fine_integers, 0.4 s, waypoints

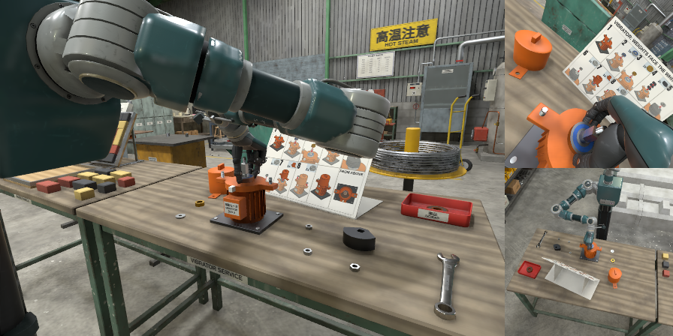R 486 -55 984, 1 1 -100, 100 -1 1, 46, tips 15 9 124, 24 71 125, 6 69 125, -10 43 56, -22 42 51. Base. Camera -159 -489 1190, 82 53 -23, 53 -85 -4
48644,-5534,98441,22331,22092,143,4600,1468,921,12421,2399,7111,12546,568,6931,12524,-996,4311,5608,-2198,4211,5094,0,0,0

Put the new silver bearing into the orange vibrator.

48655,-5537,98415,22335,22097,127,5986,1510,395,12422,2351,8269,12541,569,8082,12518,-996,4211,5808,-2148,4111,5294,3,-6,0
